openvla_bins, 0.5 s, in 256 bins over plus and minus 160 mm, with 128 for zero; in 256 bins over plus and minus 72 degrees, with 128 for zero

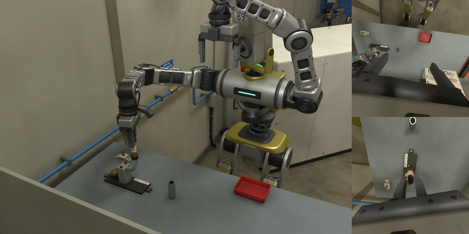R -162 93 1142, 4 89 46, -16 46 -87, 22. L 140 -183 998, 4 89 46, 82 24 -52, 110. Base. Camera 821, -4 -89 -46

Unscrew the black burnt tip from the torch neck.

128 128 128 132 219 175 51 128 128 128 128 128 128 255 128 128 128
